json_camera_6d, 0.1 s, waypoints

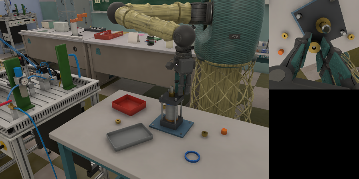R 206 0 979, 5 90 42, -24 -40 88, 22. Base. Camera 607, -5 -90 -43
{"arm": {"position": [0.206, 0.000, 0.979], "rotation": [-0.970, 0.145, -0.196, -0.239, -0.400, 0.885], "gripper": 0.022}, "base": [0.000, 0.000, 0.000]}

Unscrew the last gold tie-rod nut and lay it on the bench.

{"arm": {"position": [0.208, 0.001, 0.979], "rotation": [-0.497, 0.398, -0.771, -0.866, -0.176, 0.467], "gripper": 0.010}, "base": [0.000, 0.000, 0.000]}
